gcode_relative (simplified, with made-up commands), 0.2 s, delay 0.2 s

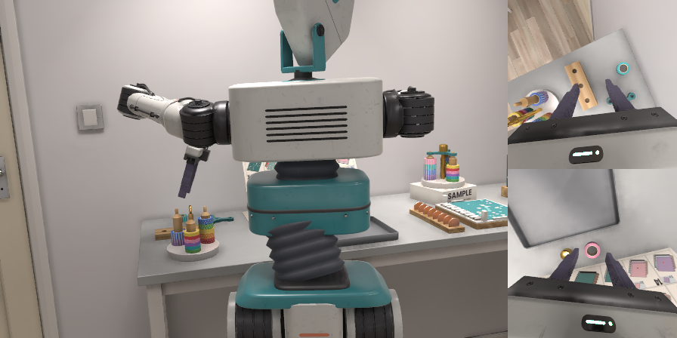R 537 -43 60, 0 0 -100, 12 99 0, 66. L 511 400 136, -1 34 -94, 100 0 -1, 65. Base. Camera -1095 26 509, 98 8 -19, 7 -100 -5

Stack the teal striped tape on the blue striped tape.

T2 G91 G1 X38.3 Y17.6 Z-22.2 A0.2 B0.1 C-7.7 S68.8
